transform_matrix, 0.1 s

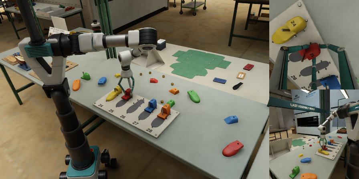R 195 -432 51, 0 0 -100, -15 -99 0, 45, tips 0 -29 199, 24 14 199, -26 14 199. Base. Camera -1084 -565 954, 82 6 -57, 0 -100 -10
matrix: 0.988 -0.152 -0.002 0.195 -0.152 -0.988 0.004 -0.432 -0.003 -0.004 -1.000 0.051; gripper: 0.045; thumb: 0.000 -0.029 0.199; index: 0.024 0.014 0.199; middle: -0.026 0.014 0.199
base: 0.000 0.000 0.000

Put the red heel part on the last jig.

matrix: 0.988 -0.152 -0.004 0.195 -0.152 -0.988 0.004 -0.432 -0.004 -0.004 -1.000 0.045; gripper: 0.030; thumb: 0.000 -0.016 0.196; index: 0.010 0.005 0.195; middle: -0.009 0.002 0.194
